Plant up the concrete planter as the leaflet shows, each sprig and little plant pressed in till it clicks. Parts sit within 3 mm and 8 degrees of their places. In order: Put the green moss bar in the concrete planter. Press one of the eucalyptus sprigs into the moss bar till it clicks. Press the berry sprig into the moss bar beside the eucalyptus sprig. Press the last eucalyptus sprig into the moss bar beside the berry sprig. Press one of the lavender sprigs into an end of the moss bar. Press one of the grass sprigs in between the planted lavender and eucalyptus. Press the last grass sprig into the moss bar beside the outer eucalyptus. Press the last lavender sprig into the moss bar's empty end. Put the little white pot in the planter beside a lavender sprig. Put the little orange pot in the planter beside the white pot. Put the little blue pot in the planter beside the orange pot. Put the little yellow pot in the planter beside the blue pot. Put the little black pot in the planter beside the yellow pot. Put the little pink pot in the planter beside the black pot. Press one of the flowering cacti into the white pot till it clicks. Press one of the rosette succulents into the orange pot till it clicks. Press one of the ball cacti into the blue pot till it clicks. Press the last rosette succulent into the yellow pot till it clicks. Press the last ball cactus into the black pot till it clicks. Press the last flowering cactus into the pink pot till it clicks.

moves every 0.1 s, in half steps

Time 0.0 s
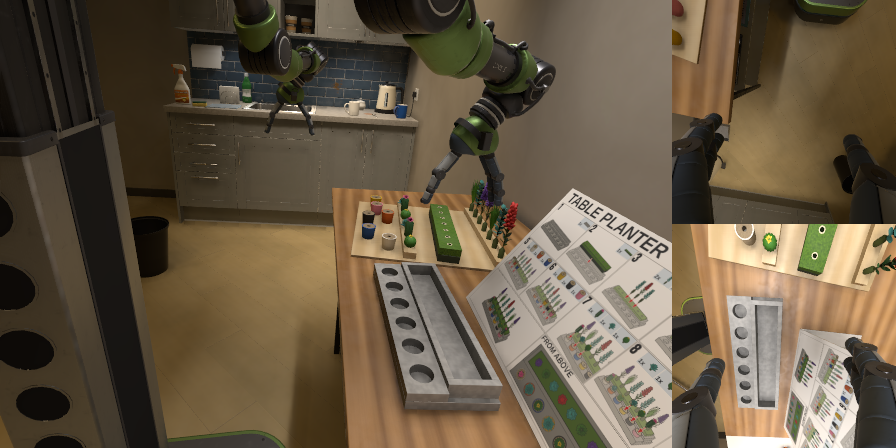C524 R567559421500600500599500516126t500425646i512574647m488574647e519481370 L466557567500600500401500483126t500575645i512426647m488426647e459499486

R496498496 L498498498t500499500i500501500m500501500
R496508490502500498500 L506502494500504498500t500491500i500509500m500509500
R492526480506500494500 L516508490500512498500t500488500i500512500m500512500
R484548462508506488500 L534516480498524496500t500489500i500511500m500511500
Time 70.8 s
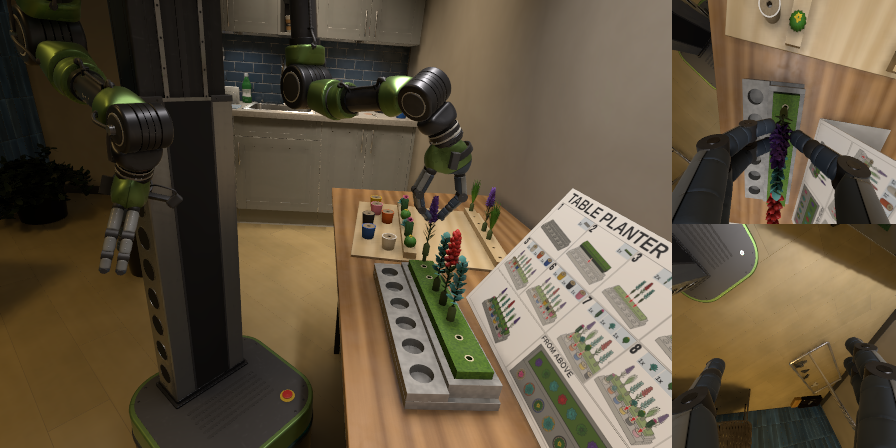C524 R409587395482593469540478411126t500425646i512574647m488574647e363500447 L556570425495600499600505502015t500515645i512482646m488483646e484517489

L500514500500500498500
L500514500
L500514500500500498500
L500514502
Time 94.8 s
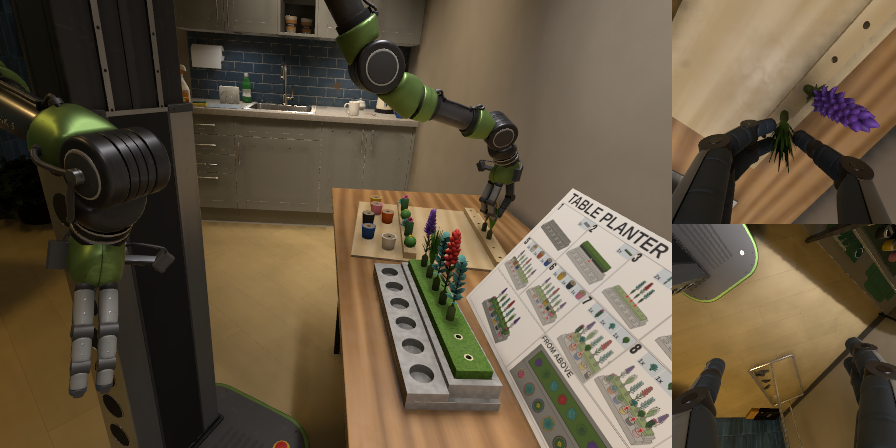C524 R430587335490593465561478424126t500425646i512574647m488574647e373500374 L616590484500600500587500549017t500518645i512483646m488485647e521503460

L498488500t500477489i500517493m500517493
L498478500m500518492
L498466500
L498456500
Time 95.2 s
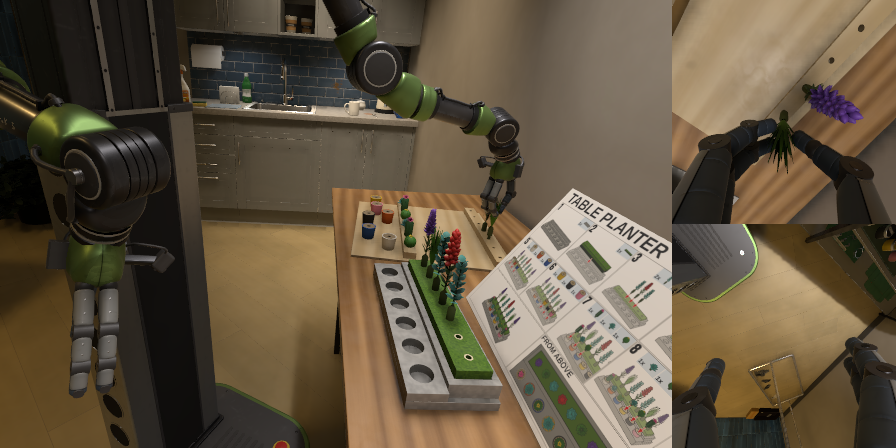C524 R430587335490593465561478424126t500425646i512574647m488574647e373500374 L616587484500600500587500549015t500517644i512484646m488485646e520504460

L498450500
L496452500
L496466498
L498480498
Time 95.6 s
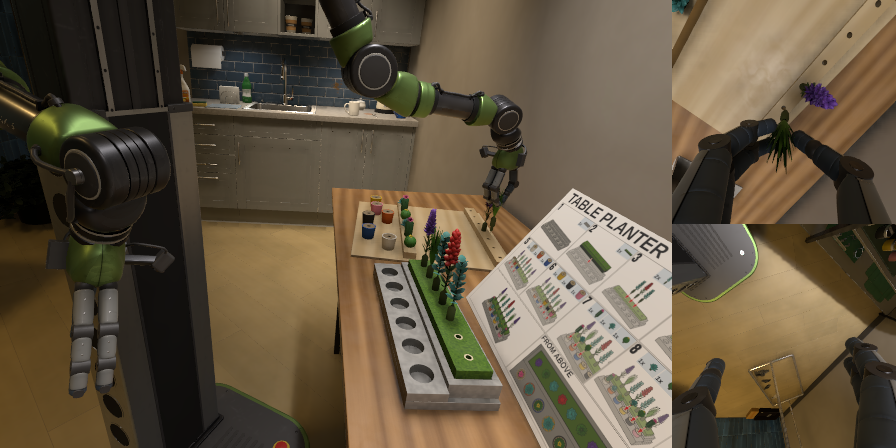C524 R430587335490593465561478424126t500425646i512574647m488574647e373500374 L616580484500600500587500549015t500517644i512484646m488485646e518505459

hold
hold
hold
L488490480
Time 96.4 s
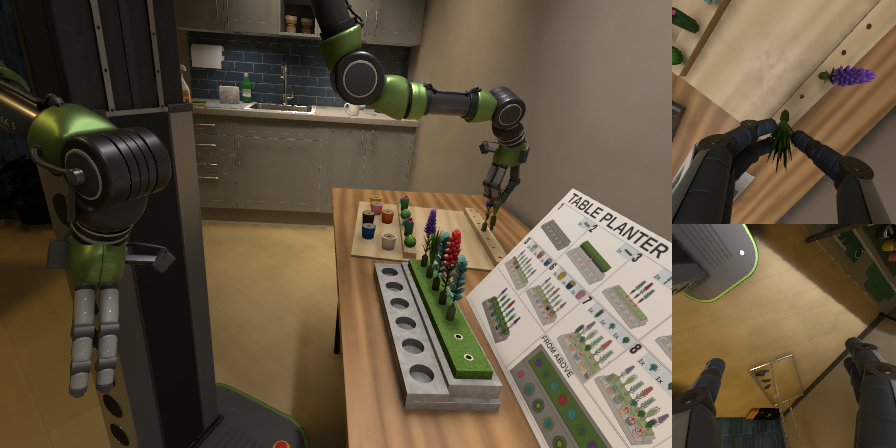C524 R430587335490593465561478424126t500425646i512574647m488574647e373500374 L610575472499600500587501550015t500517644i512484646m488485646e511509455

L436450380498496502500
L434450378
L434450376
L434450376498500504500
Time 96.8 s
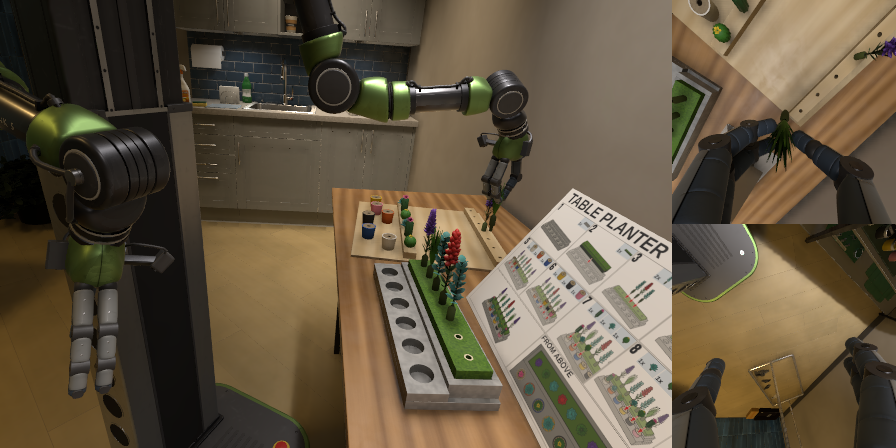C524 R430587335490593465561478424126t500425646i512574647m488574647e373500374 L601568454499600499586501551015t500517644i512484646m488485646e501513449

L434450376
L434450376498502504500
L434450376
L434450376498504504500
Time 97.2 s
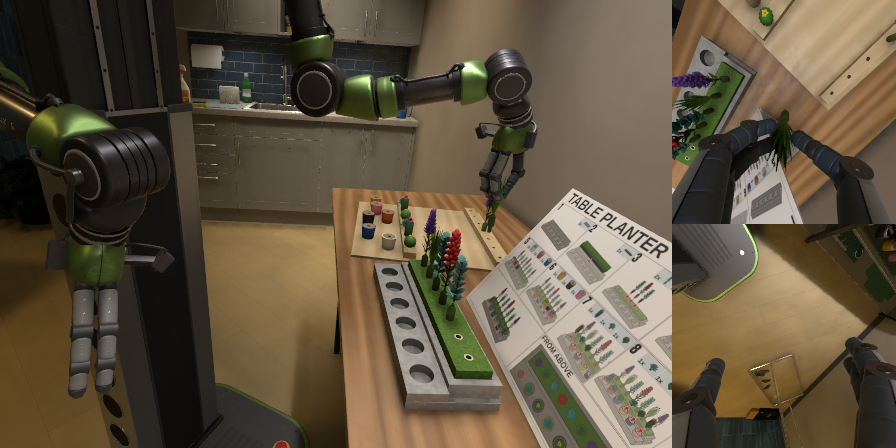C524 R430587335490593465561478424126t500425646i512574647m488574647e373500374 L590559432498600499586502551015t500517644i512484646m488485646e494515445

L436450378498504504500
L436450378498506504500
L434452378498506504500
L434452376498506502500t500480491i500517493
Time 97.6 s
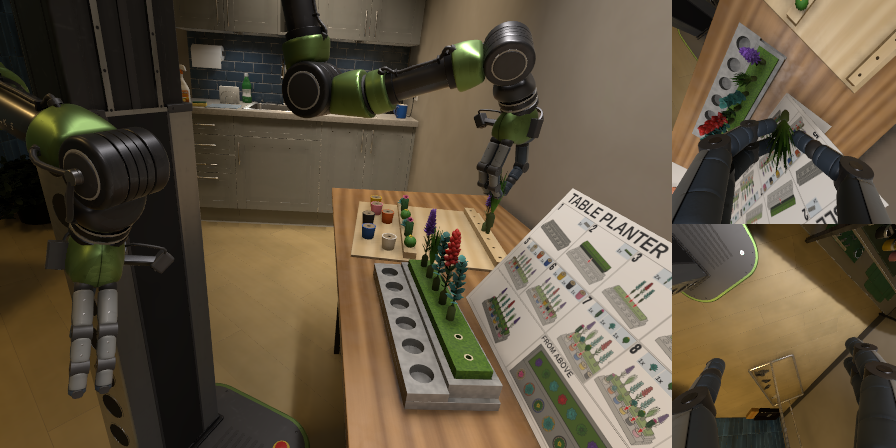C524 R430587335490593465561478424126t500425646i512574647m488574647e373500374 L579551412496600498588504548015t500517644i512484646m488485646e491515441

L434452376498506502500
L434452374498508502500
L434456374498508502500
L434466372498508502500
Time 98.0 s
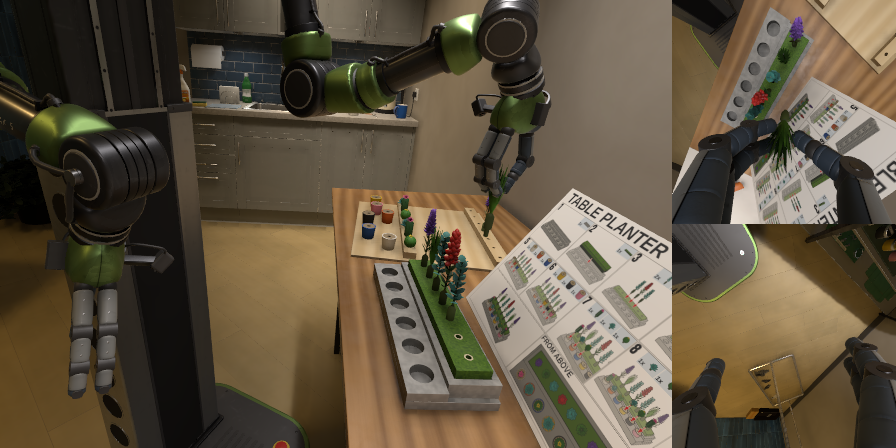C524 R430587335490593465561478424126t500425646i512574647m488574647e373500374 L569544391496600498589505545015t500517644i512484646m488485646e491515436

L434478374
L436504380500506500500
L442532394
L458572424500504500500
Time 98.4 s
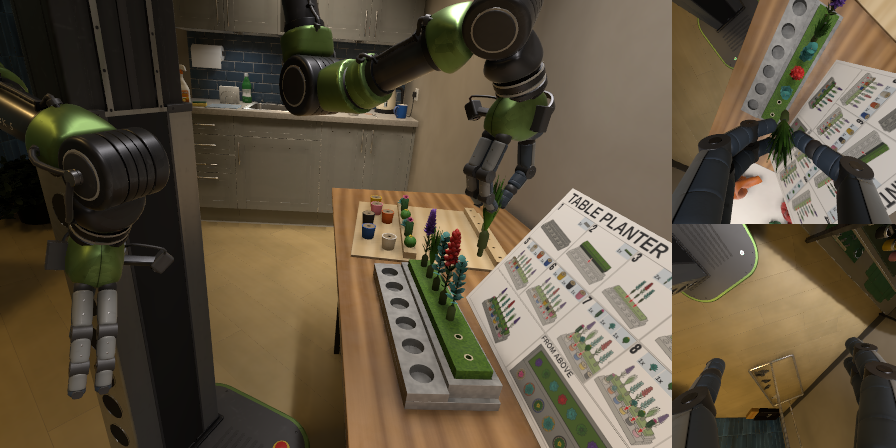C524 R430587335490593465561478424126t500425646i512574647m488574647e373500374 L560544374496600498591504542015t500517644i512484646m488485646e491513429

L474604454
L486626480
L494630496
L496612502
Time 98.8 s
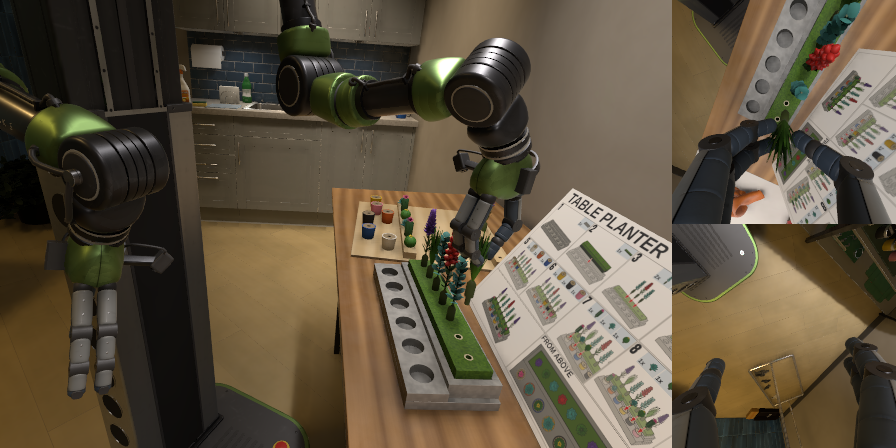C524 R430587335490593466561478424126t500425646i512574647m488574647e373500374 L557562368496600499591504541015t500517644i512484646m488485646e490513428

L498586502
L498552502
L498526502498500500500
hold
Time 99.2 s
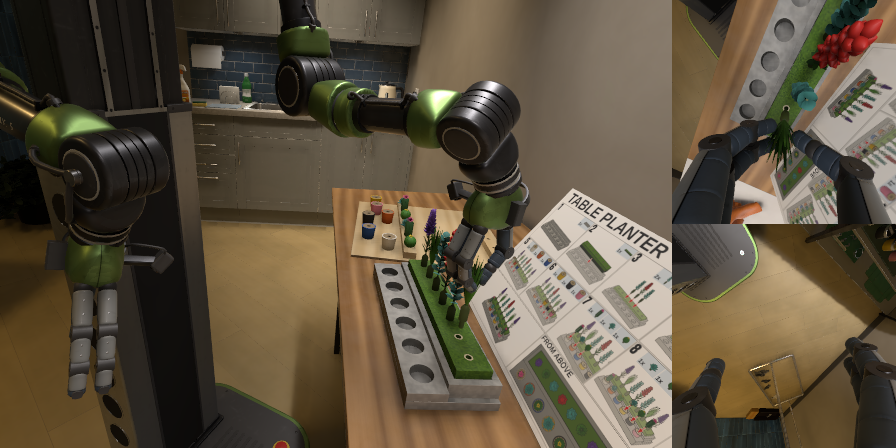C524 R430587335490593466561478424126t500425646i512574647m488574647e373500374 L557573368496600498591505541015t500517644i512484646m488485646e489514429

hold
hold
hold
hold
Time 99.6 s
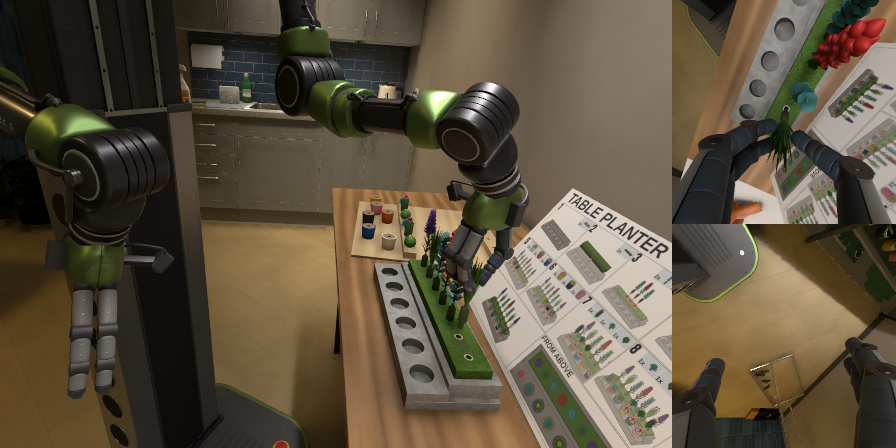C524 R430587335490593465561478424126t500425646i512574647m488574647e373500374 L557574368495600498591505541015t500517644i512484646m488485646e489514429

hold
hold
L500498504
hold
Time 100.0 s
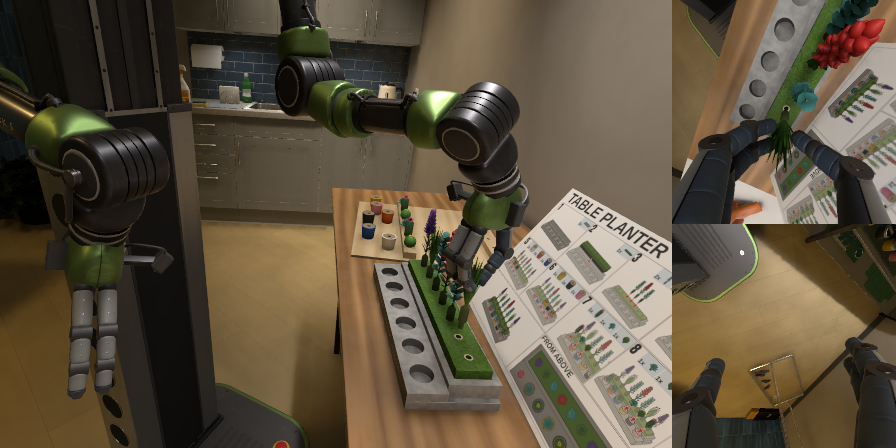C524 R430587335490593466561478424126t500425646i512574647m488574647e373500374 L557574368495600498591505541015t500517644i512484646m488485646e489514429

hold
hold
L498500502
L498504500
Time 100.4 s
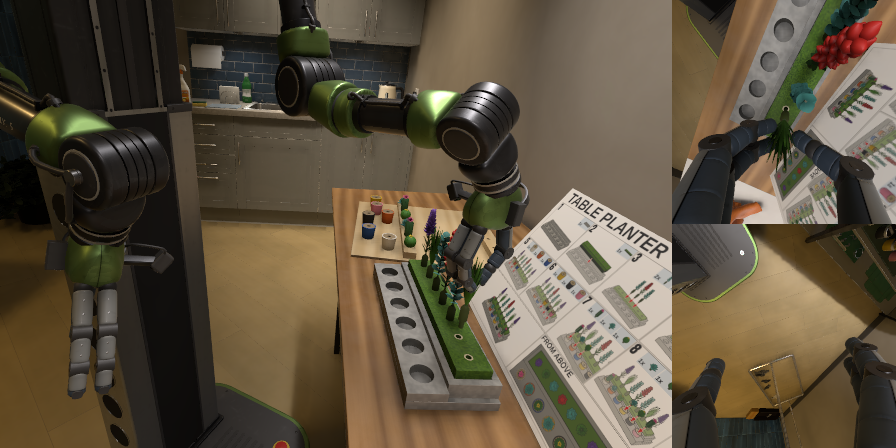C524 R430587335490593465561478424126t500425646i512574647m488574647e373500374 L557574368495600498591505541015t500517644i512484646m488485646e489514429

L498508500
L498510500
L500512502
L500512502
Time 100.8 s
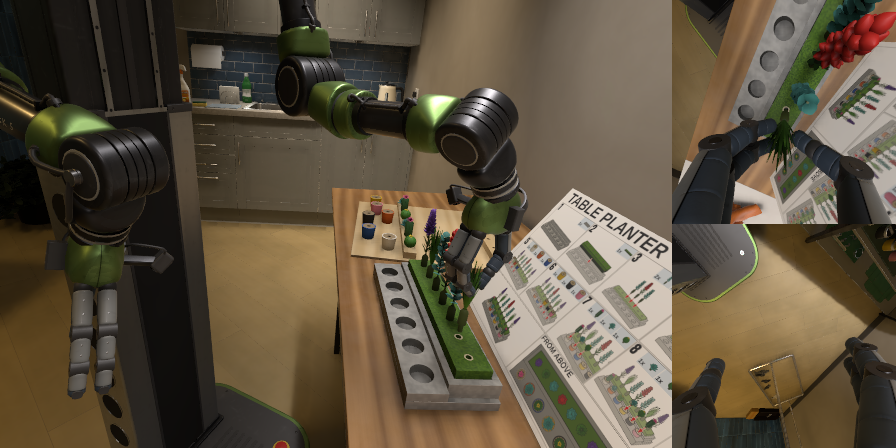C524 R430587335490593466561478424126t500425646i512574647m488574647e373500374 L557576368495600498591505541015t500517644i512484646m488485646e489514429

L500512502
L500512502
L498514502
L498514502
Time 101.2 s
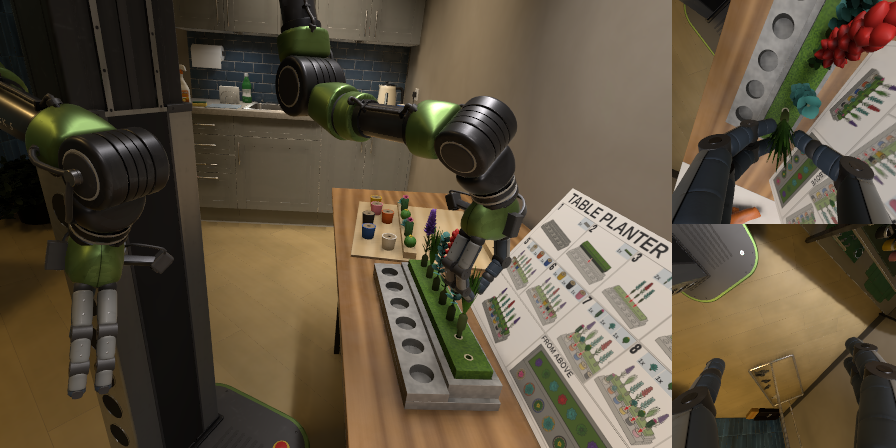C524 R430587335490593466561478424126t500425646i512574647m488574647e373500374 L557578368495600498591505541015t500517644i512484646m488485646e490514429

L498514502
L498514502t500481492i500518492m500519491
L500514502
L500514502
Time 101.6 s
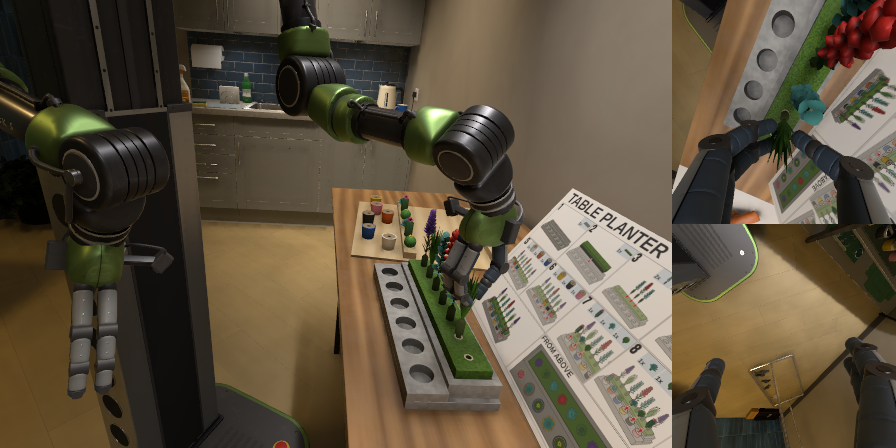C524 R430587335490593466561478424126t500425646i512574647m488574647e373500374 L557580368495600498591505541015t500517644i512484646m488485646e490514429

L500514500
L498514500
L498514502
L498514502
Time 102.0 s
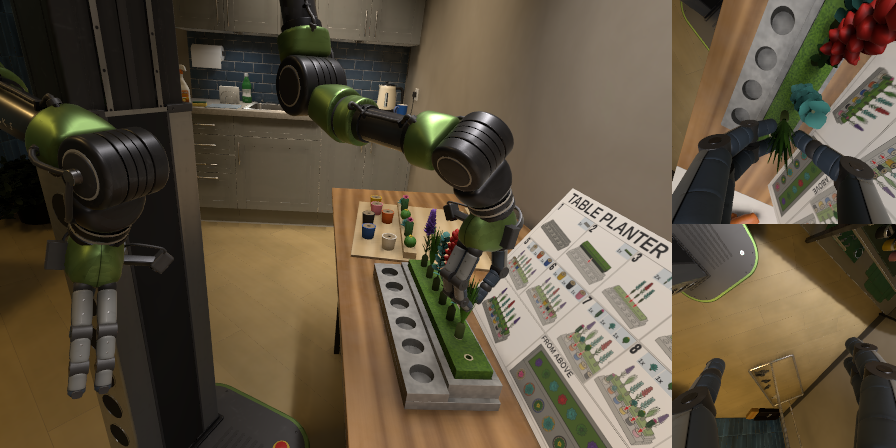C524 R430587335490593465561478424126t500425646i512574647m488574647e373500374 L557582368496600498591505541015t500517644i512484646m488485646e490513428

L498518502
L498524502
L502500500500500500500
L500498502t500478490i500516494m500517493
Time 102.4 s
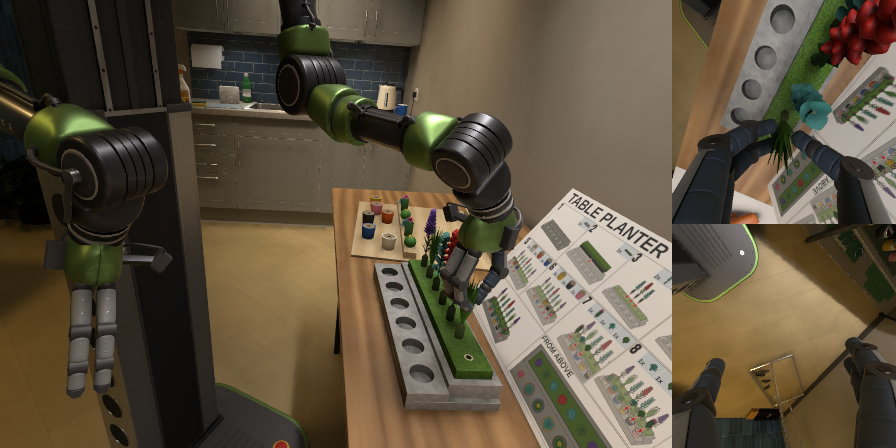C524 R430587335491593465561478424126t500425646i512574647m488574647e373500374 L557582368496600497591505541015t500517644i512484645m488485646e490513428

hold
hold
L498500502
hold
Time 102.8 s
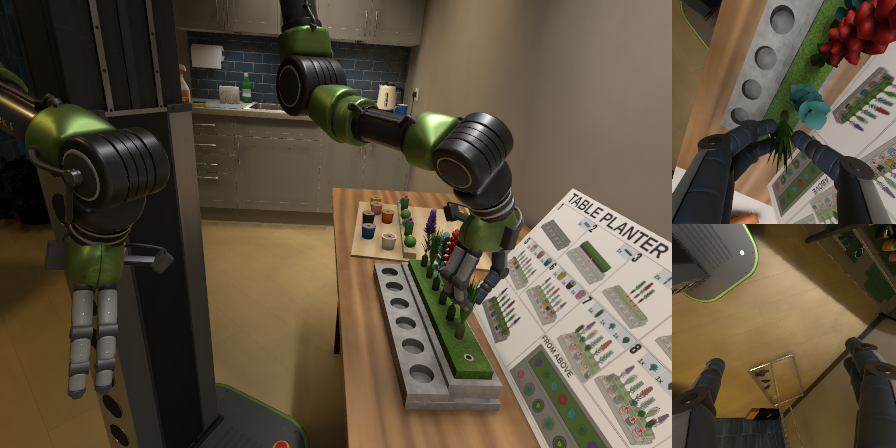C524 R430587335490593465561478424126t500425646i512574647m488574647e373500374 L557582368496600498591505541015t500517644i512484646m488485646e490513428

Lt500480491i500516494m500517493
L498500502t500490496i500508497m500508497
L498498502t500501500i500500501m500500501
L498482502t500502500i500499500m500499500
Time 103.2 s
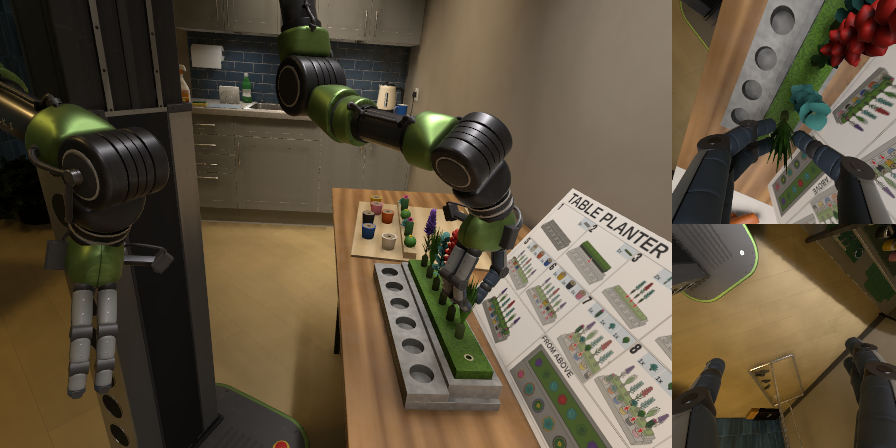C524 R430587335490593465561478424126t500425646i512574647m488574647e373500374 L557582368496600497591505541017t500518644i512483646m488484646e490514428

L498460502t500503500i500497500m500498500
L500426506t500503500i500496499m500496499
L504396512500500498500t500508501i500491500m500489500
L512384534502498498500t500514501i500485500m500483500
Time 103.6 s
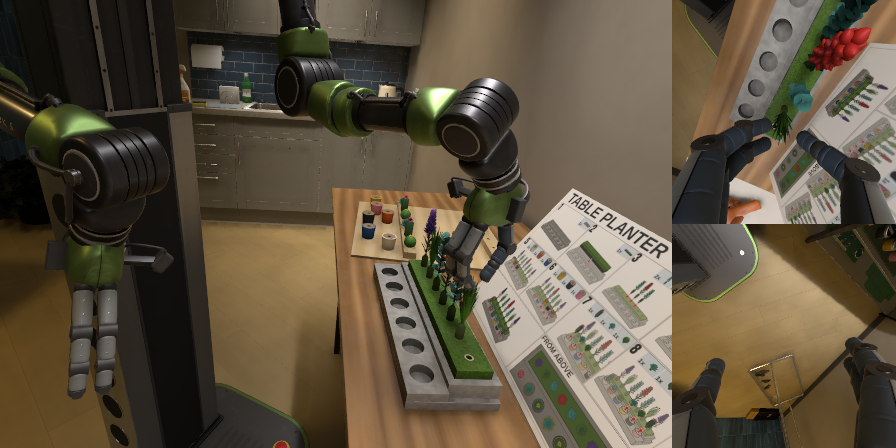C524 R430587335490593466561478424126t500425646i512574647m488574647e373500374 L558570369497600497591504541031t500524645i512476646m488477646e489514429

L524386560t500513501
L538402588502494498500
L548420608502494498500t500504500i500496500m500497500
L554438622502492498500
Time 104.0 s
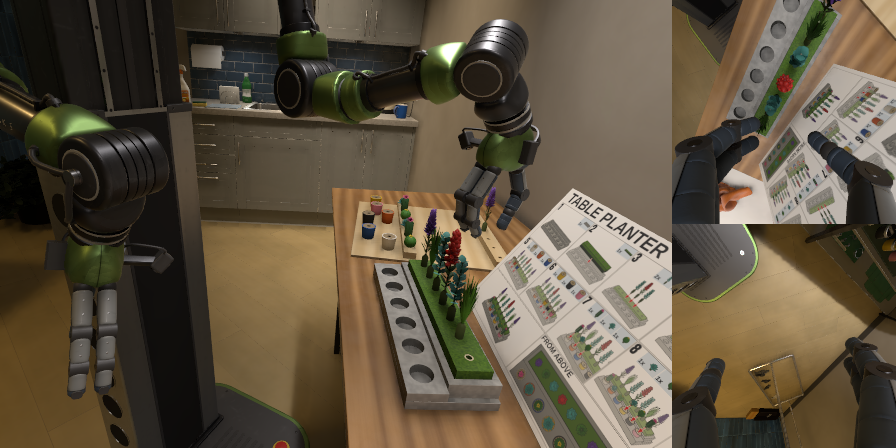C524 R430587335490593466561478424126t500425646i512574647m488574647e373500374 L564555383498600498590503544052t500535646i512466646m488466647e488515434

L556452628502490498500
L561462630502490498500
L561472632502490498500
L561480634502490498500
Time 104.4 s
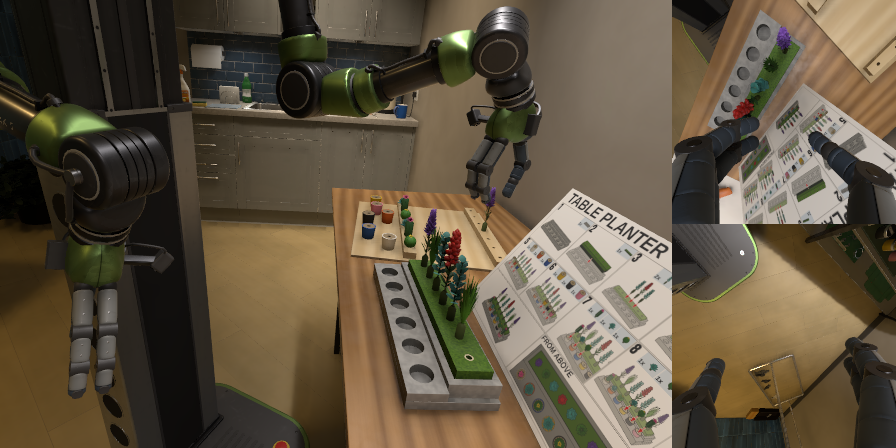C524 R430587335490593465561478424126t500425646i512574647m488574647e373500374 L574549404498600498587502549053t500536646i512465646m488465647e489516439

L561486636502490498500
L561492636504490498500
L561498634504490498500
L561504634502490498500
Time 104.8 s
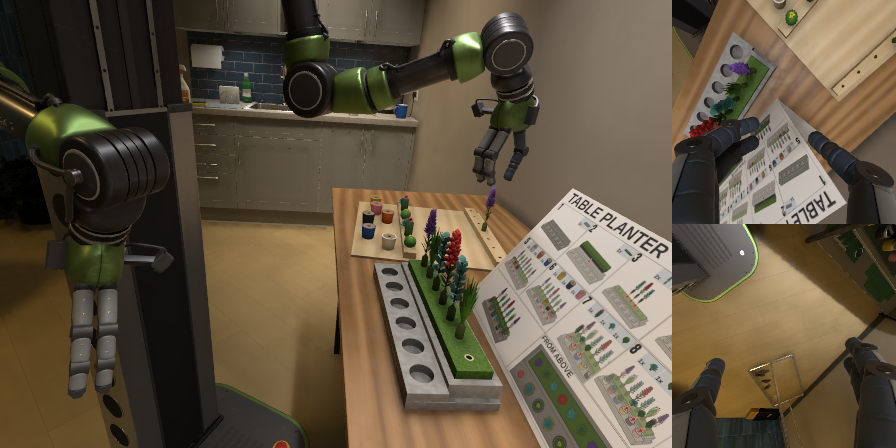C524 R430587335490593465561478424126t500425646i512574647m488574647e373500374 L584548426499600499584501554053t500536646i512465646m488465647e491516443

L561510634502492498500
L561518634502492498500
L561522634502494498500
L561528632
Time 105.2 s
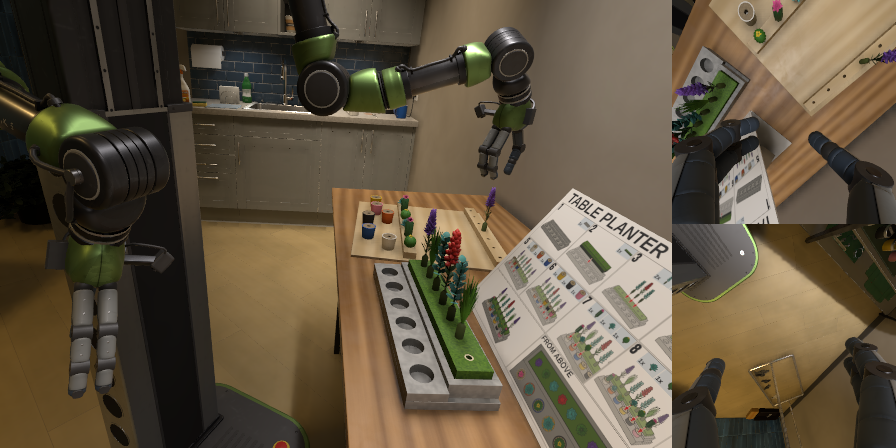C524 R430587335490593465561478424126t500425646i512574647m488574647e373500374 L593550445499600499582501557053t500536646i512465646m488465647e496515447

L559534632500496498500
L559540630
L556544628
L556546626
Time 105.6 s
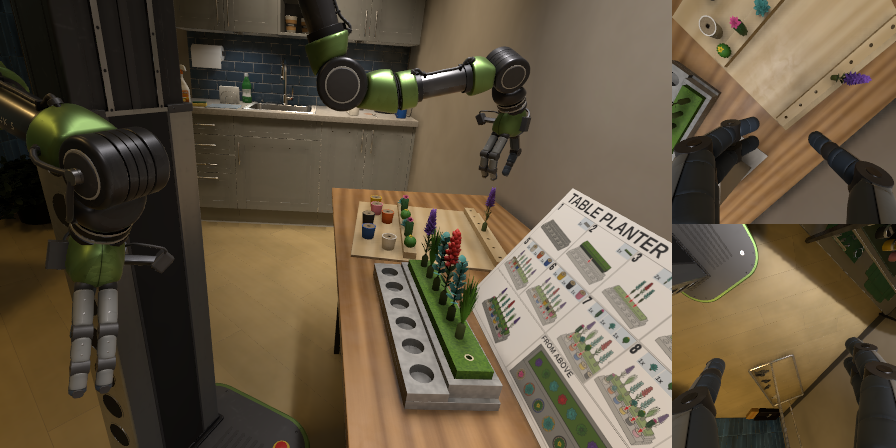C524 R430587335490593465561478424126t500425646i512574647m488574647e373500374 L603557466499600499581501558053t500536646i512465646m488465647e504512452

L556546626502500498500
L556546624502502498500
L554546622
L548540608502504498500
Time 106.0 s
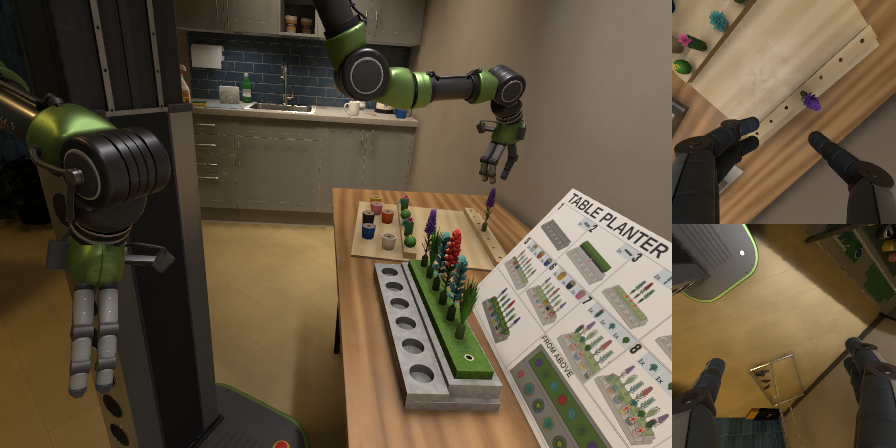C524 R430587335490593465561478424126t500425646i512574647m488574647e373500374 L614565489499600499582501557053t500536646i512465646m488465647e514508459

L536532586
L524520556
hold
hold
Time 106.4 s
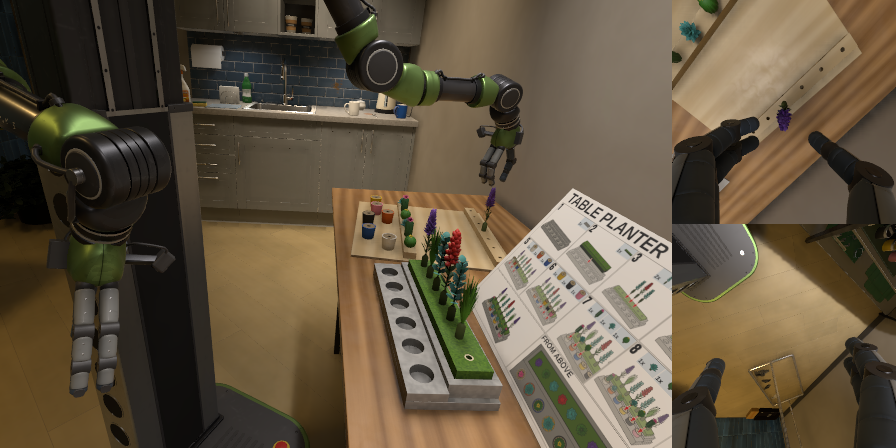C524 R430587335490593465561478424126t500425646i512574647m488574647e373500374 L618569498500600500583501556053t500536646i512465646m488465647e521503464

hold
L498498500
hold
hold
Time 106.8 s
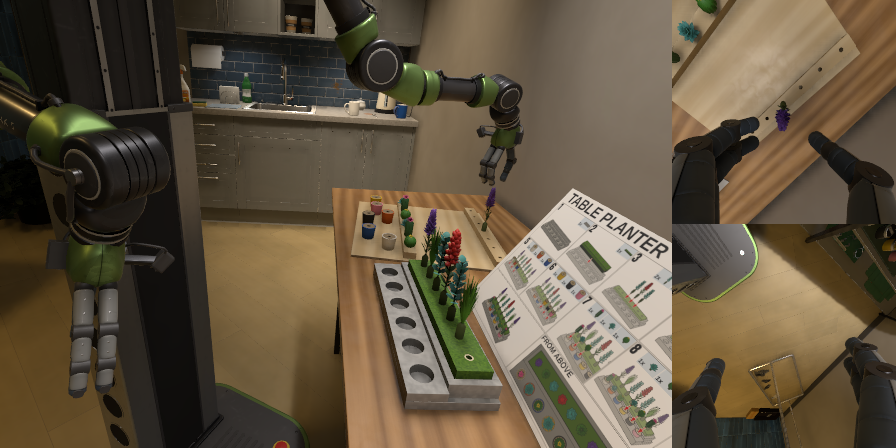C524 R430587335490593465561478424126t500425646i512574647m488574647e373500374 L618569498500600500583500556053t500536646i512465646m488465647e521503464

L498518498t500495500i500505500m500505500
L498538496
L498558496t500495500m500505500
L498568498t500495500i500504500m500505500
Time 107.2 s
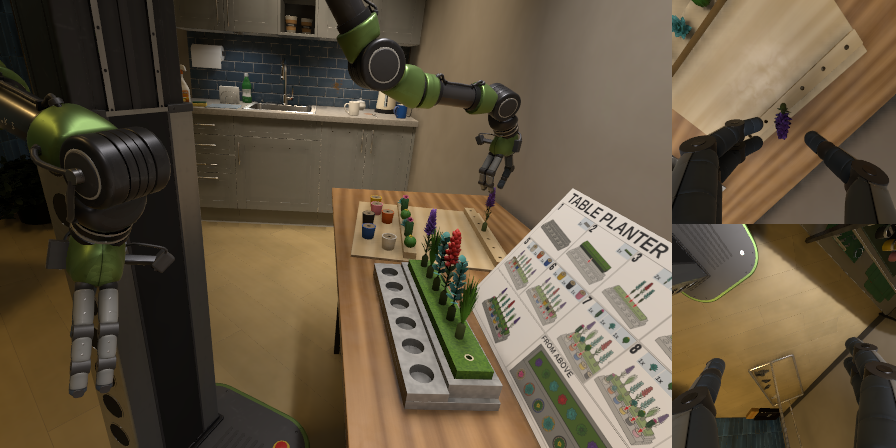C524 R430587335490593465561478424126t500425646i512574647m488574647e373500374 L618576498500600500582500557044t500531646i512470646m488470647e522502465

L498566498t500495500i500504500m500505500
L498556498t500495500i500504500m500505500
L498536498t500495500i500504500m500505500
Lt500495500i500504500m500505500
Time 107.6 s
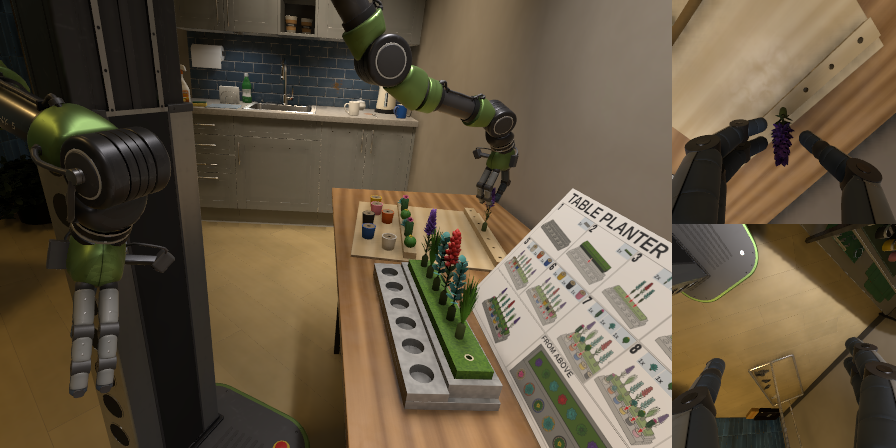C524 R430587335490593465561478424126t500425646i512574647m488574647e373500374 L618585498500600500582500557032t500525646i512474646m488476647e525500465

Lt500495500i500504500m500505500
L496500500t500495500i500504500m500505500
Lt500495500i500504500m500505500
L496498500t500495500i500504500m500505500
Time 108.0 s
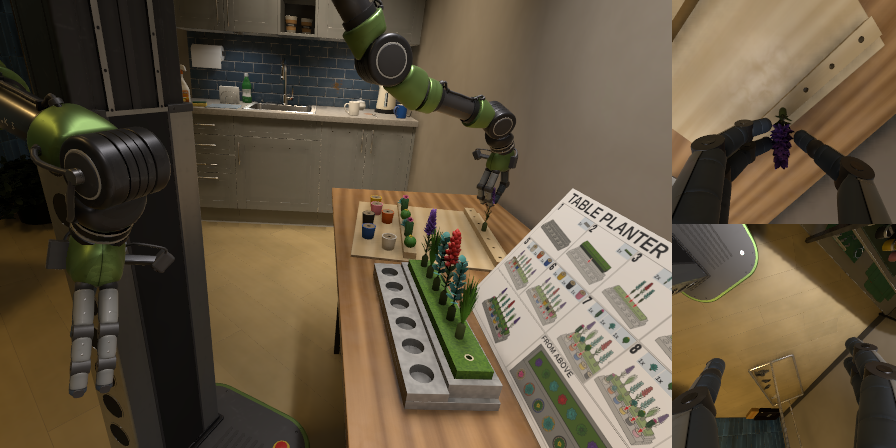C524 R430587335490593465561478424126t500425646i512574647m488574647e373500374 L618585498500600500583500556022t500519646i512479646m488481647e526500466

Lt500495500i500504500m500505500
Lt500500499i500504501m500500499
Lt500501499i500504500m500500499
Lt500494498i500502499m500505498
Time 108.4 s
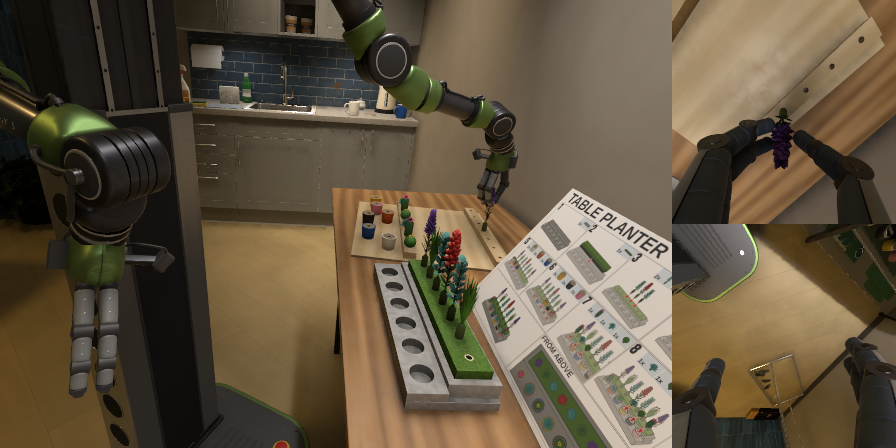C524 R430587335490593465561478424126t500425646i512574647m488574647e373500374 L618585498500600500583500557020t500519645i512482647m488482646e525500466

L498488500t500485495i500507497m500511497
L498478500t500480493i500510496m500514496
L498464500t500483493i500512496m500514495
L498456498m500515495
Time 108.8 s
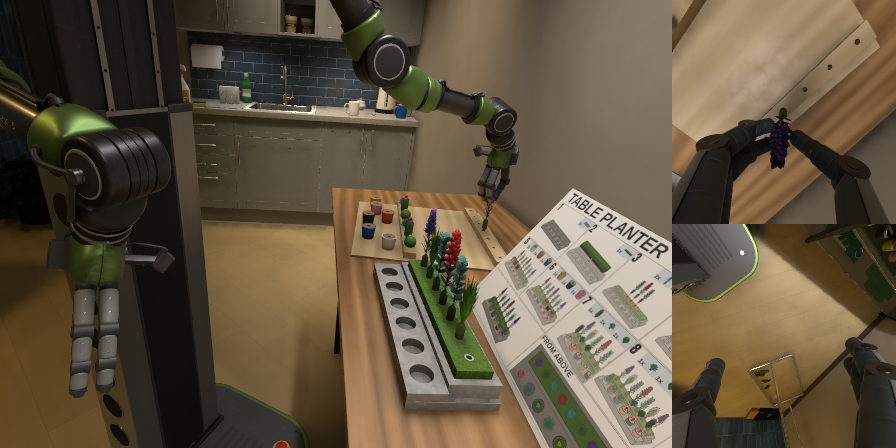C524 R430587335490593465561478424126t500425646i512574647m488574647e373500374 L618583498500600500583500556016t500515645i512482646m488482647e524500465

L498450498t500485494
L496452498
L496464500
hold
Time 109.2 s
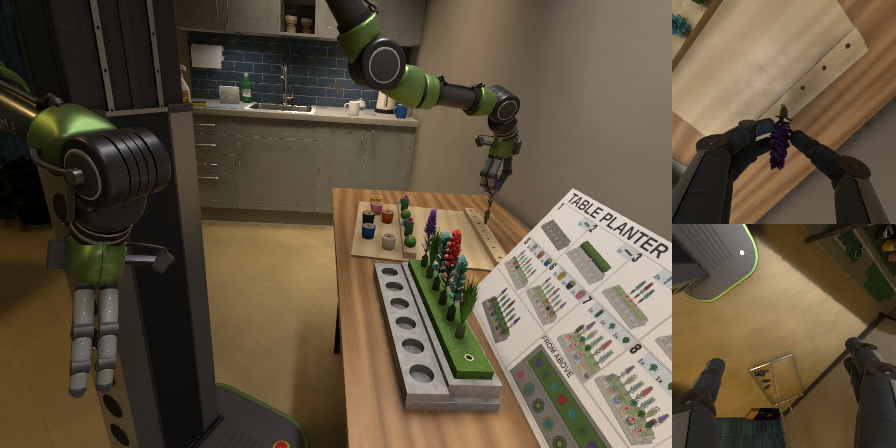C524 R430587335490593465561478424126t500425646i512574647m488574647e373500374 L618575498500600500583500556016t500515645i512482646m488482647e522502465

L498490500
hold
hold
hold
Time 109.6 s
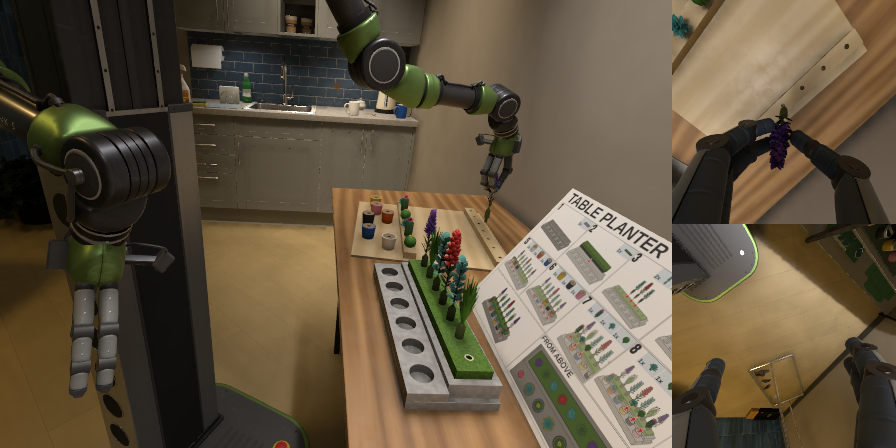C524 R430587335490593465561478424126t500425646i512574647m488574647e373500374 L618575498500600500583500556016t500515645i512482646m488482647e522502465

hold
L496496496
hold
hold
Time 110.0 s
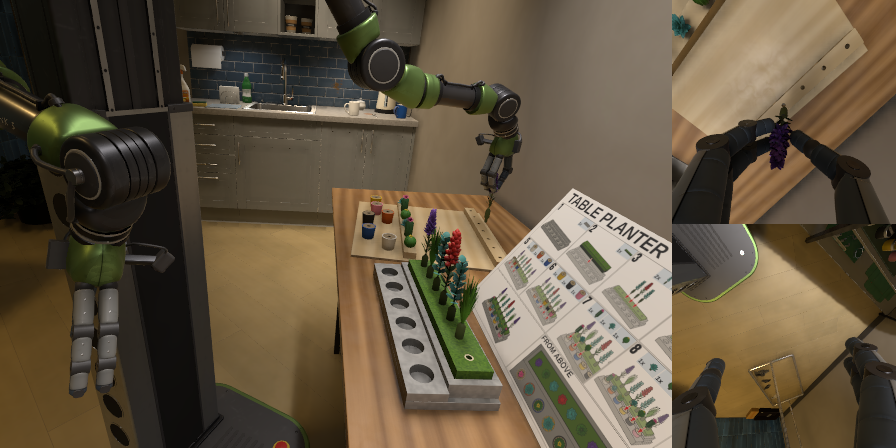C524 R430587335490593465561478424126t500425646i512574647m488574647e373500374 L618575498500600500583500557016t500515645i512482646m488482647e522502464

hold
hold
L488490480
L478482456498502500500
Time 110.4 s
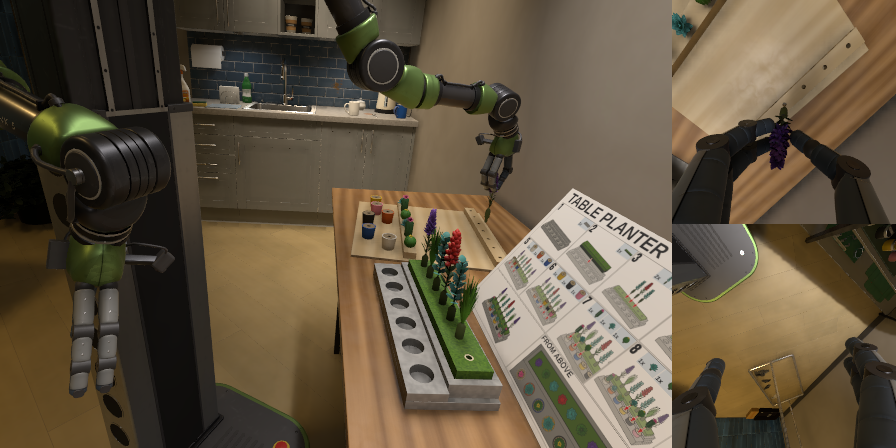C524 R430587335490593465561478424126t500425646i512574647m488574647e373500374 L617574496500600500582500557016t500515645i512482646m488483647e521503464

L464474424
L454466398498502502500
L446460382498502502500i500513495m500517494
L444456374498504502500t500483493i500515494m500519493
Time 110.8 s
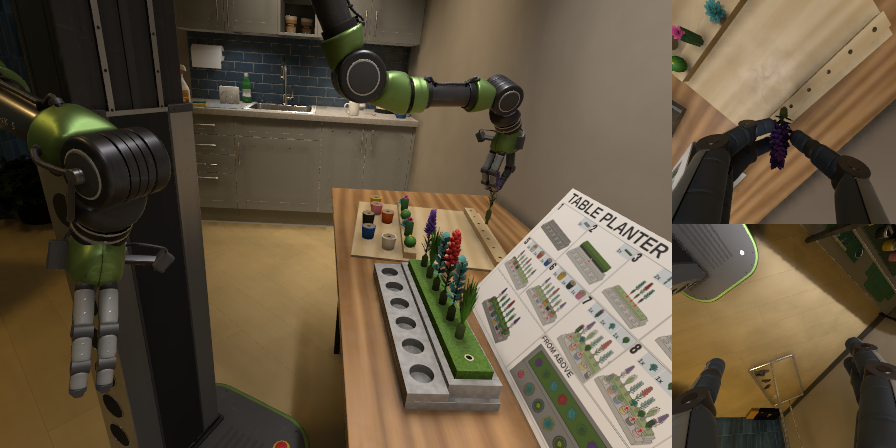C524 R430587335490593465561478424126t500425646i512574647m488574647e373500374 L611569480500600499583501555016t500515645i512482646m488483647e512508458

L442456372498504502500t500481491i500517493m500520492
L441456370498506502500t500479490i500517493m500521491
L441458370498506502500
L441458370498508502500
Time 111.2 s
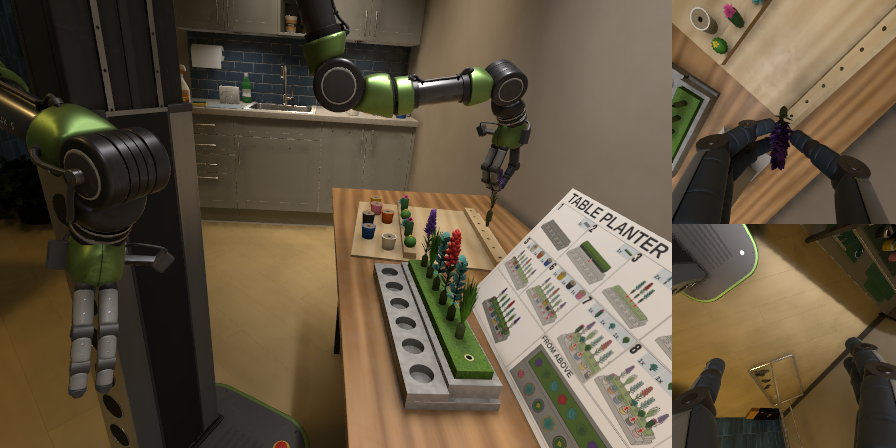C524 R430587335490593465561478424126t500425646i512574647m488574647e373500374 L603563462499600499585501553015t500515645i512482646m488483647e502513451

L442458372498510502500
L444458372498510502500
L441458370498512502500
L444456372498512502500
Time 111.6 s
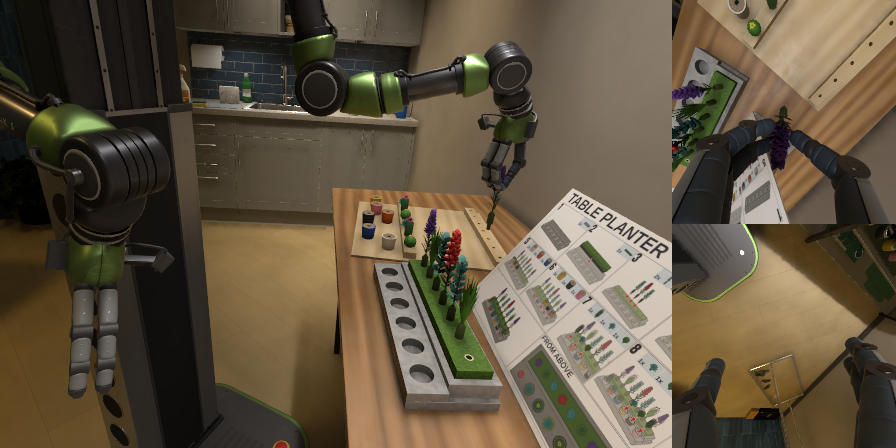C524 R430587335490593465561478424126t500425646i512574647m488574647e373500374 L593555438498600498588502548015t500515645i512482646m488483646e495515447

L441458370498512504500
L444456372498514504500
L442458372498514502500
L442458372498514502500
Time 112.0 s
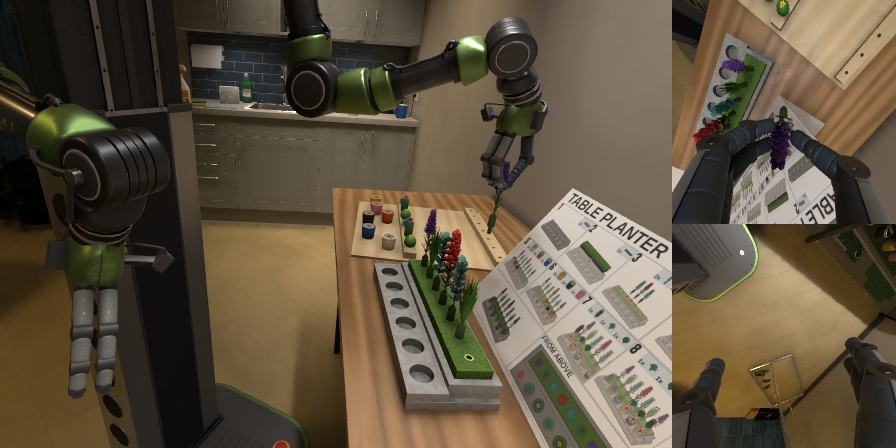C524 R430587335490593465561478424126t500425646i512574647m488574647e373500374 L584548417497600498591503541015t500515645i512482646m488483646e492515443

L442458372498514500500
L443456370498516500500
L443458370498516502500
L443458370498514502500
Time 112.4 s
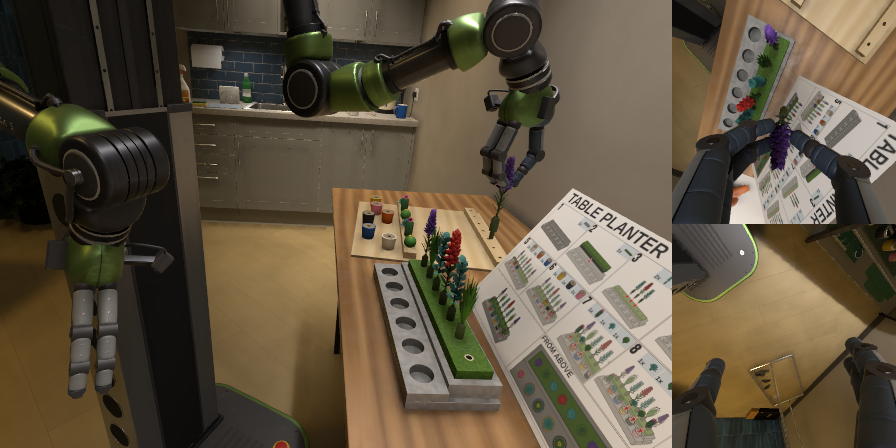C524 R430587335490593465561478424126t500425646i512574647m488574647e373500374 L575542396497600498594503533015t500515645i512482646m488483646e492515437

L442462372500514502500
L442466372500514500500t500482493i500515494m500519492
L439474370500514500500t500487495i500512496m500516494
L441486370498512500500
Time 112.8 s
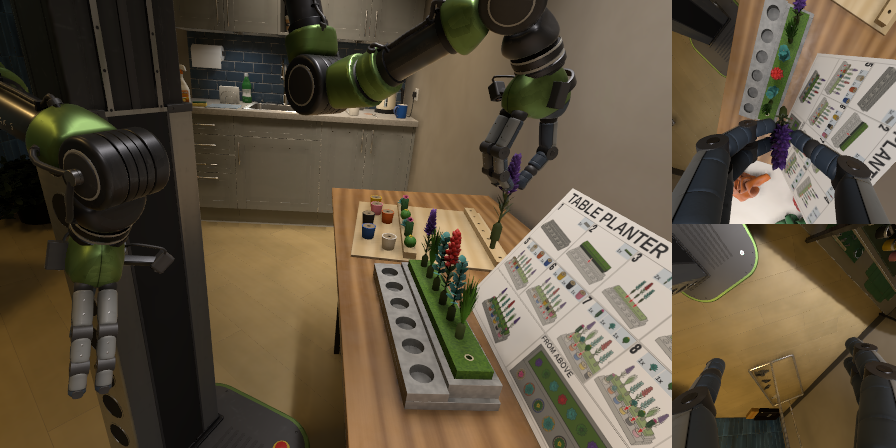C524 R430587335490593465561478424126t500425646i512574647m488574647e373500374 L566537375497600499597503525016t500515645i512482646m488483647e494513429

L444512378498512502500
L450540390498510502500t500485494m500517493
L464576422
L478606454t500483493i500514495m500519492
